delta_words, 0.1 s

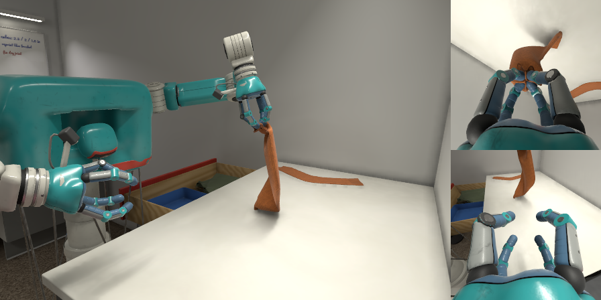R -187 188 498, 76 25 60, 31 68 -66, 50, tips 0 -32 123, 31 0 123, 0 31 123, -31 0 124. L 92 91 757, 28 94 -17, -75 33 57, 7, tips 0 11 121, 10 0 121, 0 -10 121, -9 0 120. Base. Camera 1177, 0 21 98, 100 -2 0

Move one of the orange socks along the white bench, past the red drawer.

R right 0 close 1t500500500i500500500m500500500r500500500 L left 11 down 17 near 23 tipnear 1 ccw 2 tipleft 2 close 7t500490494i483500490m500517490r515500491 B500500500
